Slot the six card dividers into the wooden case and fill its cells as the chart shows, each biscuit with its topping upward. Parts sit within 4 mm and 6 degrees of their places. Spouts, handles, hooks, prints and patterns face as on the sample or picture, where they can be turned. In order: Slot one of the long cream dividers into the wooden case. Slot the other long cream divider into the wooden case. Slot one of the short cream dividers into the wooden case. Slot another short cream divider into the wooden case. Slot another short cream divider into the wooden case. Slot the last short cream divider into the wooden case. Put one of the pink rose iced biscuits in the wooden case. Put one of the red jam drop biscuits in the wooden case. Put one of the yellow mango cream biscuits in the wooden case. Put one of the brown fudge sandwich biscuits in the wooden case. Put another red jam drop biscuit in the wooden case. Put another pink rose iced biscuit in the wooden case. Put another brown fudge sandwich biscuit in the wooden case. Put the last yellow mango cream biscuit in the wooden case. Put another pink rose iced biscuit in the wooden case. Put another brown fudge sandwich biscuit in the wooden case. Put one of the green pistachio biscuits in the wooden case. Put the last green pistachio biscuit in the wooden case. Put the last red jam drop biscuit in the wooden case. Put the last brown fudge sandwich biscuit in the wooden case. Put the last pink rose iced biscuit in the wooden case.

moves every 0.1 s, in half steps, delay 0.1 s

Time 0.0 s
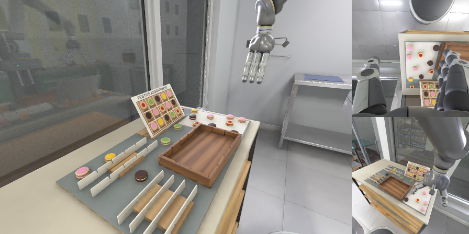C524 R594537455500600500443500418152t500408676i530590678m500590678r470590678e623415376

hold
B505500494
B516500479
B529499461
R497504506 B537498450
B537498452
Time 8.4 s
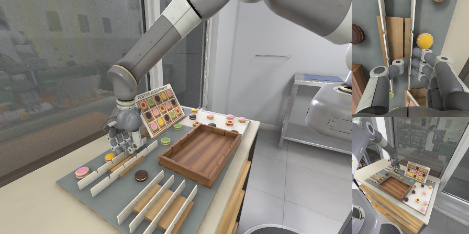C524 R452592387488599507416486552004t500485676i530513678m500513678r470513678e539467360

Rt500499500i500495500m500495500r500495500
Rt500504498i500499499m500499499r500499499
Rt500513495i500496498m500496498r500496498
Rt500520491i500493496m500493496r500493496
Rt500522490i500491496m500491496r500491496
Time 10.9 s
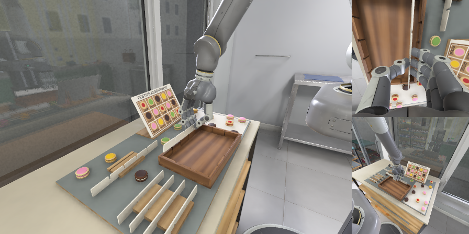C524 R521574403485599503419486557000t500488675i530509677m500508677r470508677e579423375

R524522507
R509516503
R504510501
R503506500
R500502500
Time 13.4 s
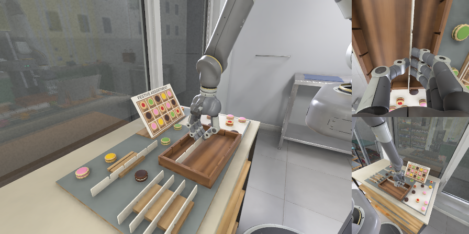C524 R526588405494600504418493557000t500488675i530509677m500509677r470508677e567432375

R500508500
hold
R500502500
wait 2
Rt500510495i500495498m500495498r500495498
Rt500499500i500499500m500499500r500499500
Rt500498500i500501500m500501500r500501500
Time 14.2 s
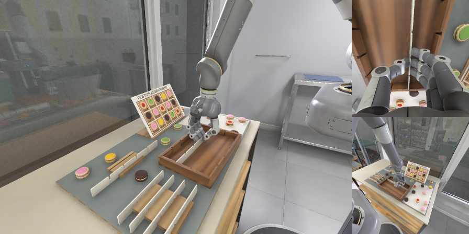C524 R526590405494600504418493557000t500488675i530509677m500509677r470509677e566432376

Rt500498500i500503500m500503500r500503500
Rt500497500i500504500m500504500r500504500
R500498500i500504500m500504500r500504500
R500488500i500503500m500503500r500503500
R499476499t500498500i500503500m500503500r500503500
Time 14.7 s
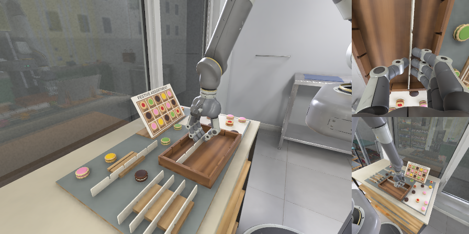C524 R526589405494600504418493557006t500483676i530513677m500513677r470513677e567432375

R493460496
R480450489i500502501m500502501r500502501
R453456474501500501500
R429470461501498501500
R413484452501498501500
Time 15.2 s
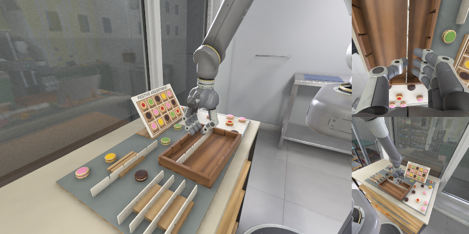C524 R518578400493600505418492557011t500482676i530516678m500516678r470516678e570428367

R409494450501498501500
R409498450501498501500
R410498452500498503500
R409500450501498504500
R409500450501498504500
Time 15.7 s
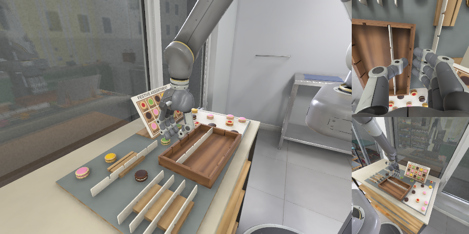C524 R493577387492600506417490555011t500482676i530516678m500516678r470516678e560436358

R410500449501498504500
R409502450501498504500
R410506452501498504500
R413512452
R426522458500498503500
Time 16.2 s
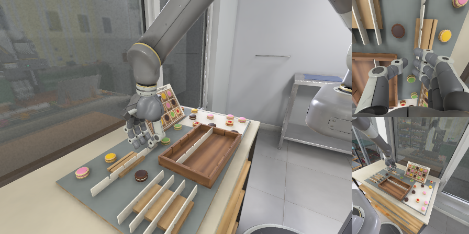C524 R468578373490599507416488554011t500482676i530516678m500516678r470516678e549450350

R443530470
R469528483500498503500
R487522493
R496512499
R499506501
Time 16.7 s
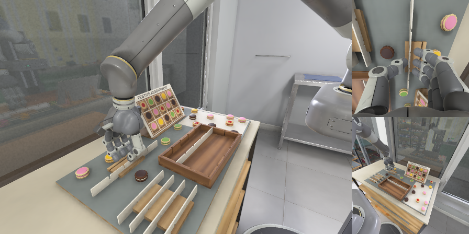C524 R457585367489599507416487552011t500482676i530516678m500516678r470516678e544459348

hold
hold
hold
R500500500
R500502500
R501510501
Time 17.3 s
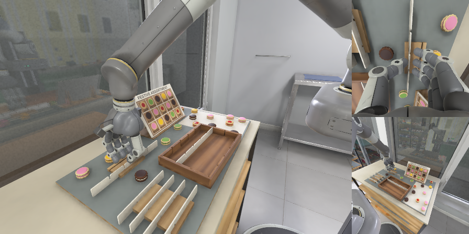C524 R457585367488599507416486552011t500482676i530516678m500516678r470516678e544459348

R501518501
R500522503e496512493
R500520503
R500518500
R500514500
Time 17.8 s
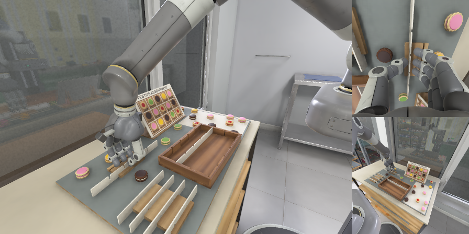C524 R457590368488599507416486552011t500482676i530516678m500516678r470516678e542462348

hold
hold
hold
R501500501t500504500i500495500m500495500r500494500
hold
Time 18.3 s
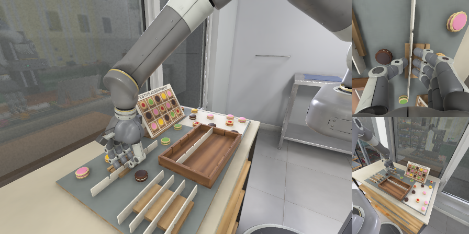C524 R457591368488599507416486552010t500482676i530515678m500515678r470515678e542463348

Rt500504501i500494500m500494500r500494500
Rt500504501i500494500m500494500r500494500
Rt500505500i500495500m500495500
Rt500502499i500499499m500499499r500499499
Rt500509495i500496497m500496497r500495497
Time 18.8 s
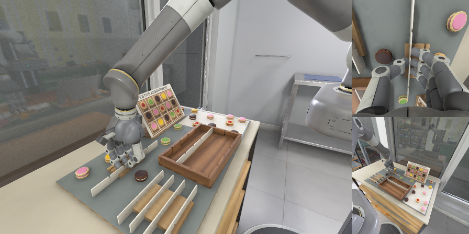C524 R457591368488599507416486552000t500486677i530509679m500509679r470509679e542462348

Rt500517492i500492496m500492496r500491496
Rt500522489i500489495m500489495r500488495
hold
hold
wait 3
R499498501
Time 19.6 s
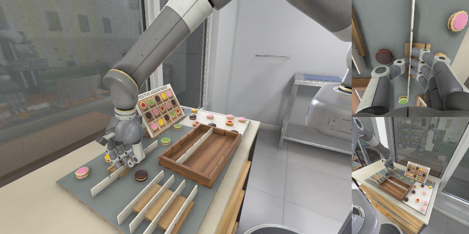C524 R457592368489599507416487552000t500487676i530509678m500509678r470509678e542463348

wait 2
Rt500511495i500495498m500495498r500494498
Rt500499500i500499500m500499500r500499500
Rt500498500i500502500m500502500r500502500
R500498500t500497500i500503500m500503500r500503500
Rt500497500i500504500m500504500r500504500
Rt500496500i500506500m500506500r500506500
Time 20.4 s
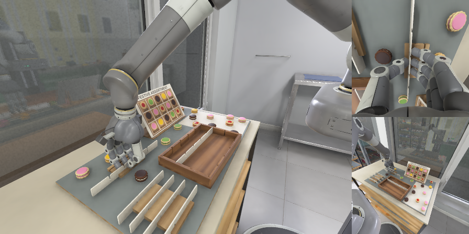C524 R457591368488599507416486552004t500484676i530511678m500511678r470511678e542463348

Rt500497500
Rr500504500
hold
hold
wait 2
R500486500
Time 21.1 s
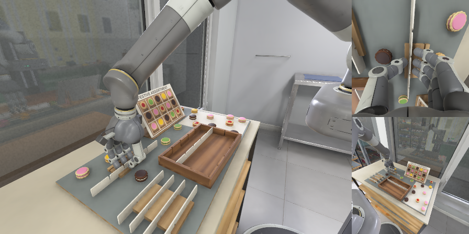C524 R457591368488599507416486552012t500481676i530516678m500516678r470517678e542463348

R500470500
R499458496
R498458493
R497480492
R497506494
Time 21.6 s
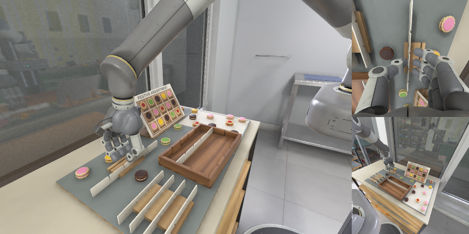C524 R456583367488599507416486552012t500481676i530516678m500516678r470517678e544458347

R499514496
R499508499
hold
hold
hold
R503510503
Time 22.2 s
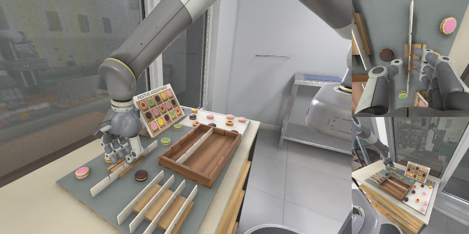C524 R456585366488599507416486552012t500481676i530516678m500516678r470517678e543459347

R504518507
R503522508
R500522506
R500518503
R501514501
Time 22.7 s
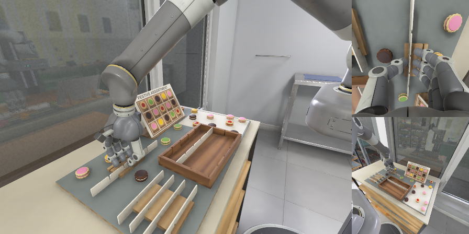C524 R456590368489599507416486552012t500481676i530516678m500516678r470517678e542462348

hold
hold
hold
Rt500506500i500495500m500495500r500494500
R500500500
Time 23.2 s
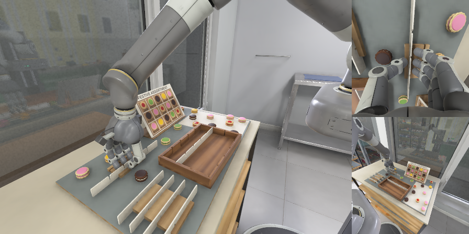C524 R456591368488599507416486552010t500482676i530516678m500516678r470516678e542463348

Rt500506500r500494500
Rt500506500i500495500m500495500r500494500
Rt500501499i500495500m500495500
Rt500502499i500499500m500499500r500498499
Rt500510495i500498498m500498498r500496497
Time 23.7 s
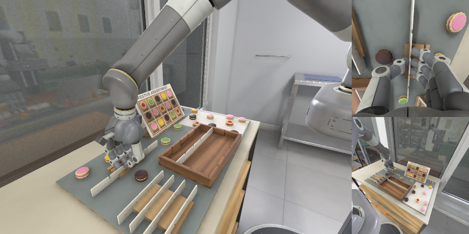C524 R456591368488599507416486552001t500485677i530509678m500509678r470509679e542463348

Rt500518492i500494497m500494497r500492496
Rt500524488i500491496m500491496r500489495
hold
Ri500491496m500491496
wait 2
R500488500
